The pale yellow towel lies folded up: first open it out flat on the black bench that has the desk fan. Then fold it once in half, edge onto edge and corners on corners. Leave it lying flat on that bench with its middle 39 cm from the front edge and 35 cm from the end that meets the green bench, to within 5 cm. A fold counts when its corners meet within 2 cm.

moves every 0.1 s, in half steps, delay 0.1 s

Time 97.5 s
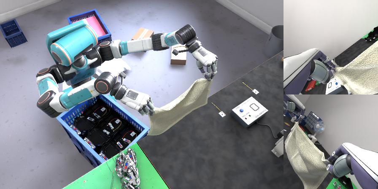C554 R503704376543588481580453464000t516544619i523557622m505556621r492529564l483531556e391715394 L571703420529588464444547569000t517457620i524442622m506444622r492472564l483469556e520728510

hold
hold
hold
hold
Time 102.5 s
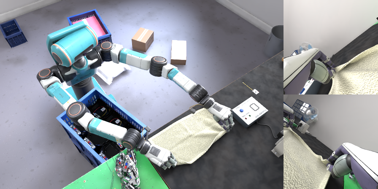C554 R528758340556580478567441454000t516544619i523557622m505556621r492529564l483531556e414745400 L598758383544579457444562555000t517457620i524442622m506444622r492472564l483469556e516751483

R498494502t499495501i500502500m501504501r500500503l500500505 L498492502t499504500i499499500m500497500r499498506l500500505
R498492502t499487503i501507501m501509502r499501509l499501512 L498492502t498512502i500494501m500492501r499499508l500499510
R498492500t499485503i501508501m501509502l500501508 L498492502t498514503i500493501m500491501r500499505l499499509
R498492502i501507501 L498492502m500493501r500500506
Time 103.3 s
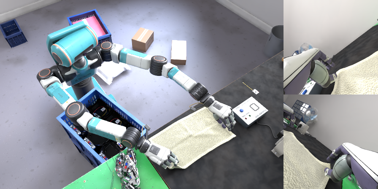C554 R527754341556580478567441454021t515529622i524565623m506565623r492530576l482532567e412743398 L597754384544579457444562555021t515470622i524435623m506434623r492469576l482468567e517749484

R490462514 L488462514
R486460523t500498500i500502500m500502500l500500503 L484460521t500501500i500499500m500498500
R479466532503502504500t500494500i500506500m500506500 L479464530502500502500t500505500i500495500m500495500
R473472540505504507500t500493500i500506500m500506500 L474472537507502507500t500507500i500494500m500493500e514484542
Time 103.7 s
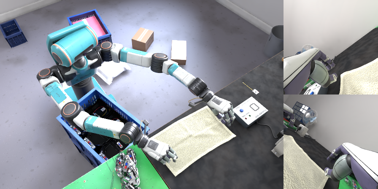C554 R525746345556580478567441454022t515529622i524566623m506566623r492531579l482532570e406739394 L594746388544579457444562555022t515471622i524434623m506434623r492469578l482467570e519747490

R470488548509510515500t500495500r500500499 L472488546514504512500i500495500e512482545
R469502550514516522500m500502500 L470504548519506517500
R471512552515520524500e491466504 L471512550522508520500
R469516550515520526500e498466509 L470514548522508522500
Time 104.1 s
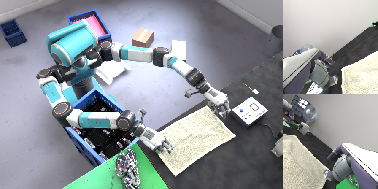C554 R518745356543588480568454443033t515523622i524572623m507572623r492531578l482532571e401732393 L588745398535587465440549563034t515477622i524428623m506428623r492469578l482467570e521744500

R469512552517518525500 L468512549522506522500
R471514554517518525500 L470514548524508520500
R469516552517520525500 L470514548524508520500
R471512550515518524500 L472514546522506520500
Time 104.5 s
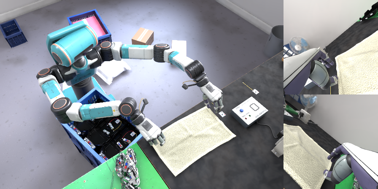C554 R511750367523596487565475429034t515523622i524572623m507572623r492531578l482532571e403727395 L581749410519596480438527574034t515477622i524428623m506428623r492469578l482467570e522742504

R477510541512514520500 L476512537517506517500
R485508527509510515500 L485508527512504512500
R490504514505506507500 L492502514507502507500
L497498505
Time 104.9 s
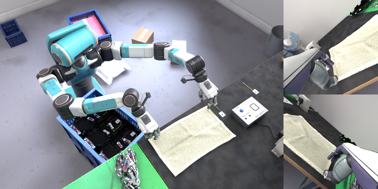C554 R506752375509599493560489421034t515523622i524572623m507572623r492531578l482532571e405725398 L576752417507599491439511578034t515477622i524428623m506428623r492469578l482467570e522742506

hold
R500498500
hold
hold
R504514497505500505500 L506516497507504503500
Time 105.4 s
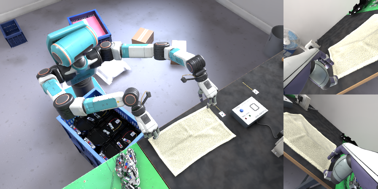C554 R506752375509599494560490420034t515523622i524572623m507572623r492531578l482532571e405725398 L576752418506599492439510578034t515477622i524428623m506428623r492469578l482467570e522741505

R507532495510502508500 L511532494512508508500
R511542494512502508500e523514512 L513544492514510510500
R507540495510502508500 L509540494512508508500
R504528497505500505500 L506530497507504505500
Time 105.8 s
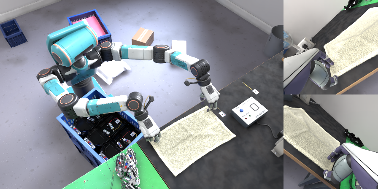C554 R507760374503600502559500419034t515523622i524572623m507572623r492531578l482532571e410728400 L578761417500600501443499582034t515477622i524428623m506428623r492469578l482467570e521742498

R500520500502500502500 L502520500
R498510500 L500510500
hold
hold
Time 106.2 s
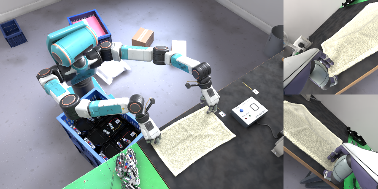C554 R507763374502600502559501419034t515523622i524572623m507572623r492531578l482532571e410730400 L579763416499600502444498583034t515477622i523428623m506428623r492469578l482467570e521743497

R500504500
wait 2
R498504500498500498500i500501501 L500504502498500498500
R498506502495502497500t500502500m500499500 L498504502495500497500t500498500i500501500m500501500
R500506500497502496500i500501500 L500504500496500499500t501495499i500502500r500500499
R500506500497500496500t501508498i500497499m500496499r500500498l501500499 Lt501490498i500505499m500504499r500501497l501501498e499498508
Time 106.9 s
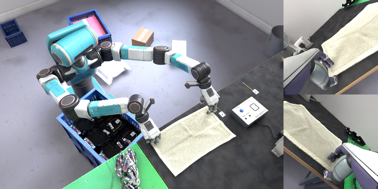C554 R507763374504600500558498419033t515524622i524572623m507572623r492531578l482532571e409730399 L579763416501600499444501583033t515477622i523429623m506429623r492469578l482467570e521744500

R500506498t500501500i500496499m500499500r500500499l501500500 L500504500500500500500t500497500i500503500m500502500r500500499l500500501
R502504498t500504500i500495500m500496500 L502502500t500498500l500500501
R502504498i500497500 L502502498500500500500t501492498i499506499m500505499r500500498l501500499
R502504498t500503501i500497501m500497501 L502502498t502483494i499510498m500509497r500501496l502501496
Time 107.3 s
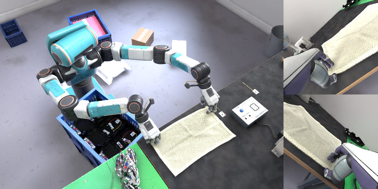C554 R508763374506600499559496419026t515527622i524568623m507569622r492531578l482532570e408730399 L579763416501600498444502583024t515471621i523432623m506431622r492469578l482468570e521744500

R502504498500500500500t500504500i500496500m500496500 L502502498500500500500t502482494i499511498m500510497
Rt500505500i500495500m500496500 L502502498r500501496l502501496
R502506500498500500500t500503500i500497500 Lt500493498i499506499m500505499r500501496l501501496
R502506498t500509497i499495499m499496499r500500498l500500499 L502500500500500498500t500493497i499506498m500504499r500501496l501501496
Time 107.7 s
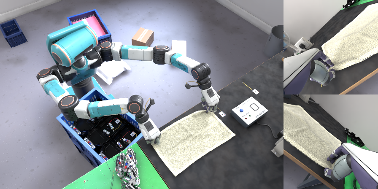C554 R508763373506600498559495419019t516530622i524564623m507566623r492531578l482532570e409730399 L579764415501600498444502583002t517457617i523440622m506440620r492470574l483469565e521744499

R502506498500500498500t501517494i499491498m499492497r500499496l501499497 L502500498t500492497i499507498m500505499r500501496l501501496
R502506498498500498500t502521492i498488497m499490496l502499496 L502502498498500500500t501491497i500508498r500501496l501500497
Rr500499496l502499496 L502500498m499505499r500501496l501500497
R502502500498500498500m500493498r500499496l502500496 L504500497i499508498r500501496
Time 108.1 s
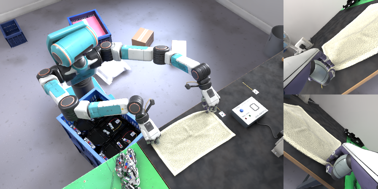C554 R508763373507600497559493419002t517542619i523558622m506560621r492531575l483531567e409730399 L580764415502600497444504583001t517457618i523441622m506441620r492471569l484470560e521744499

Rt501511495i499491497m500494498r500499496l501499496 L501500496500500498500t500490496m499506498r500500496l500499498
R502502498498500498500m500494498r500499496l501499496 Li498508498
R502502498498500498500t501512495r500499496l501499496 L502502498498500498500r500500497
R502502498498500498500m499494498r500499496 Lt501489495r500500497
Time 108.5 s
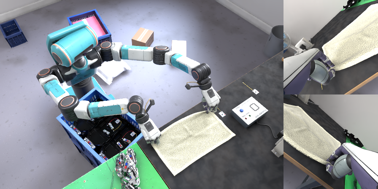C554 R509763372508600495558491419000t517542618i523558622m506558621r492529571l484530562e408731398 L580763414503600496444504583000t517457618i523441622m505443620r492472566l483469557e521744499

R502502500498500498500r500499496 L502502500498500498500i499509497m500506498
R500502500498500498500r500499496l500501499 Lt501488495
Rr500500496l500501499 Lr499499498
R500502498
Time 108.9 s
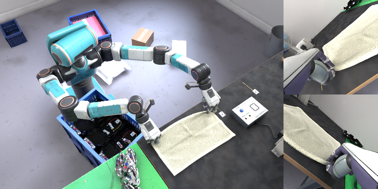C554 R509763372509599493558489420000t517543619i523558622m506558621r492528567l484530558e408731398 L580764414504600495445506583000t517457618i523442622m505443621r492472565l483469557e521744500

Rr500500497l500501499
Rr500500497
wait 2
R500496498498500498500 L500496498
R500490498496500499500 L502488498498500498500
R502478498494500499500 L502476498493500495500
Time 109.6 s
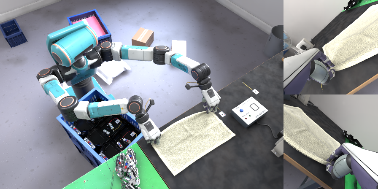C554 R509763372510599492558488420000t517543619i523558622m506558621r492528564l483531556e408730398 L580763414504600495445506583000t517457619i523441622m505443621r492471564l483469557e521744499

R504466497489500498500 L502464498491498494500
R504456491487500494500 L504456491488498492500
R509454484486498492500 L509452482486498490500
R514454477486494488500e501482504 L516454475484496489500
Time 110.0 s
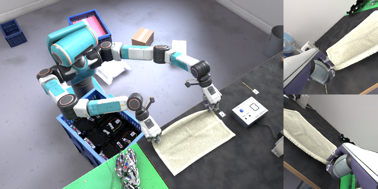C554 R510755370512598484558480421000t517543619i523558622m506558621r492528564l483531556e408727399 L582755412509599487444516581000t517457618i523441622m505443621r492471564l483469557e521742500

R519456470483492487500 L519458470481496487500
R521464462481492485500 L522466463479494484500
R525476459478490482500i498490497 L525476459476492482500
R527494457478490480500 L526494455474494480500
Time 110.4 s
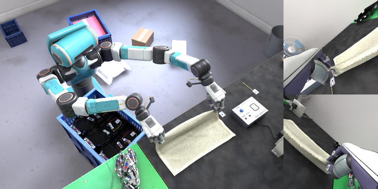C554 R515746362523593472560464429000t517543618i524559622m506558621r492528564l483531556e407726399 L587747404520594473444534575000t516456618i523441622m505443621r492471564l483469557e520742496

R526508455480490481500 L526508455474494480500e501520492
R525520457481490483500 L527520457478494482500
R521526462483492483500m500493497 L523526461481494483500
R520532466490494488500 L520532466486494488500
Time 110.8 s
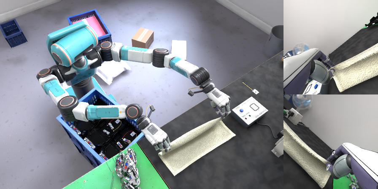C554 R522749352538584461559446440000t517544618i523559622m506558621r492528564l483531556e407733397 L593749393534584459447554565000t516456618i523441622m505442621r492471564l483469557e520747493

R517530472493494493500 L519530472491496494500
R514524477495494495500 L514524477495496497500
R511524480 L511522482
R508516488500496498500 L510516486500498498500
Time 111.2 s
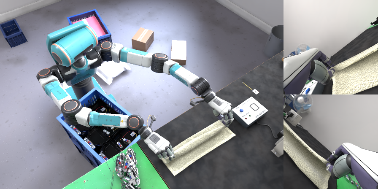C554 R526755345544580459558440445000t517544618i523559622m506558621r492528564l483531556e410739398 L597755387539580455447560560000t516456618i523441622m505442621r492471564l483469557e517750486

R505508493 L506510491500498498500
R501502496
hold
hold
